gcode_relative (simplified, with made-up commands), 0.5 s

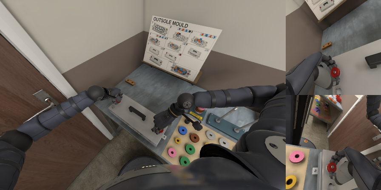R 280 -161 78, 0 0 -100, -19 98 0, 22, tips 8 28 123, 23 65 125, 6 66 125, -10 43 56, -22 42 51. L 535 49 81, 0 0 -100, -84 55 0, 28, tips 15 -24 124, 24 -67 126, 6 -68 125, -10 -40 66, -21 -39 59. Base. Head -14 52. Camera 123 -19 630, 60 -15 -79, -25 -97 0

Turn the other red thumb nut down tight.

T1 G91 G1 X0.0 Y0.0 Z0.0 A0.0 B0.0 C0.0 S7.5
T1 M100 (thumb) 2.1 0.2 -1.1
T2 G91 G1 X-0.3 Y0.2 Z-0.8 A0.3 B0.0 C-40.1 S8.4
T2 M100 (thumb) 4.5 -44.1 -18.4
T2 M100 (index) -3.0 24.9 -8.5
T2 M100 (middle) -1.1 16.3 -9.1
T2 M100 (ring) 0.1 -0.1 -4.5
T2 M100 (little) 0.6 0.1 -3.4
